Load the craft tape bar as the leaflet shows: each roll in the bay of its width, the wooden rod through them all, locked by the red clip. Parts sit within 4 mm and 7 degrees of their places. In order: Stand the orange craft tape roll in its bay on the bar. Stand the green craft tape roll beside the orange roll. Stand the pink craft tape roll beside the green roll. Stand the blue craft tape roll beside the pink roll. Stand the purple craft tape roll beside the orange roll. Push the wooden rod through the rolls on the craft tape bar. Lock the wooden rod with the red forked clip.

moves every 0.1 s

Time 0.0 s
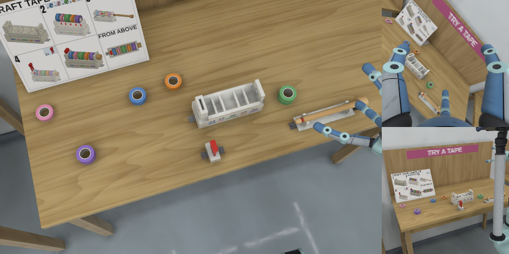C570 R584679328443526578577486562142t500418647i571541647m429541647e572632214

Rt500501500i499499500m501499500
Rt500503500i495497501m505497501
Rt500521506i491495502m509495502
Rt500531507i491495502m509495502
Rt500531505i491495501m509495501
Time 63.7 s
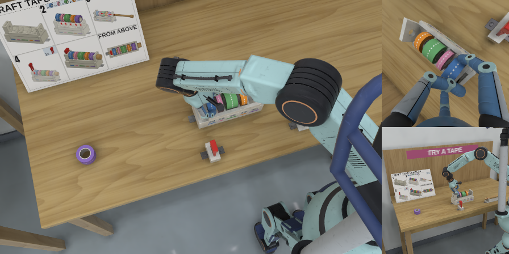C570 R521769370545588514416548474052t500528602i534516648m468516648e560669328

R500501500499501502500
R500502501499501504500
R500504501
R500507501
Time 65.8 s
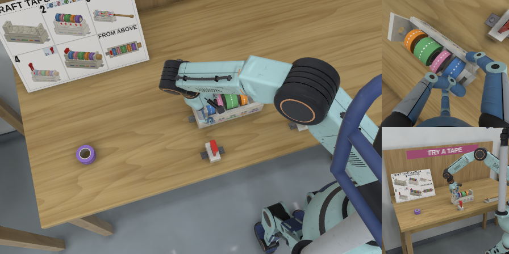C570 R521774370542590513414544475074t500528602i546526647m454527647e559670329

hold
Rm501500500
R499497500t500500501
R496484499500501501500
R490472496499501503500
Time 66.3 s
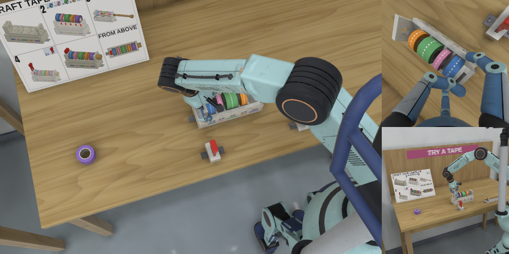C570 R519770370541590512413543475073t500528602i546526647m454527647e560669329

R479477491498501509500
R468490486497501515500
R463499484496502518500
R462503484495502519500
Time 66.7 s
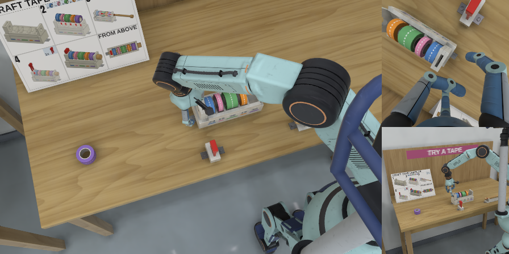C570 R505766364521598507406522476073t500528603i546526647m454527647e562665326

R462505485496502519500
R462506485496502519500
R461507484496502520500
R461508484496502520500
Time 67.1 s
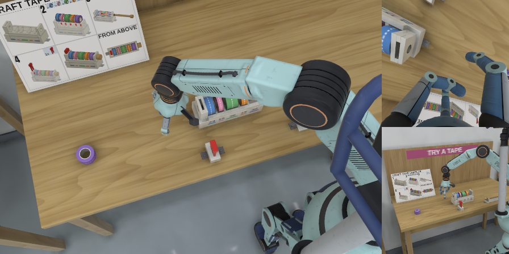C570 R487768357493600502403494478073t500528603i546526647m454527647e562664325

R462509484495502519500
R461510483495502519500
R460509484496502520500
R460509484496502520500
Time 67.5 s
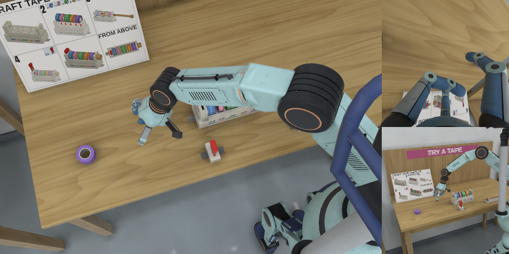C570 R469772350466594496408466482073t500528603i546526647m454527647e559666324

R460511483496502520500
R460511483496502519500
R462511485496502518500
R463510486496502518500
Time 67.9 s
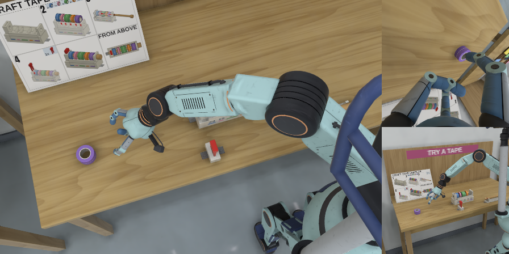C570 R452776343442581492420442487073t500528603i546526647m455527647e554672323

R467510488497502516500
R471509489498502514500
R472510489498501513500
R473512490497501513500
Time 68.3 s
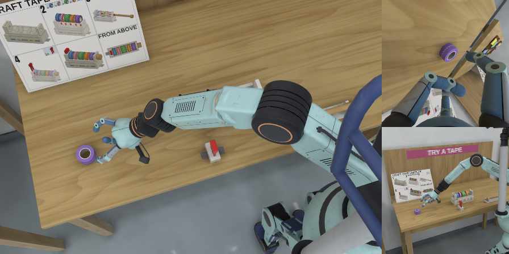C570 R438780338427568491433427491073t500528603i546526647m455527647e549680322

R476517493498501510500
R480520495499501507500
R488514497
hold
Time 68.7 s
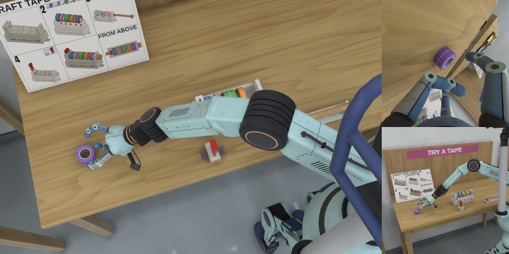C570 R431786336422562491439421493073t500528603i546526647m455527647e544690322

hold
hold
R493511500
R487522500
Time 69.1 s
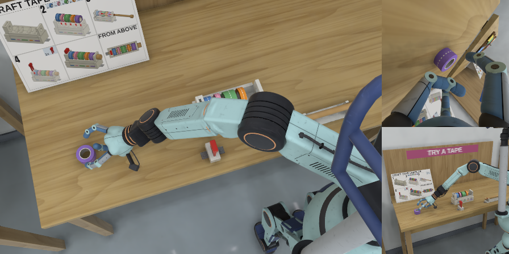C570 R430789336422562491439421493073t500528603i546526647m455527647e543692322

R488526499
R493521500
R497511500
hold
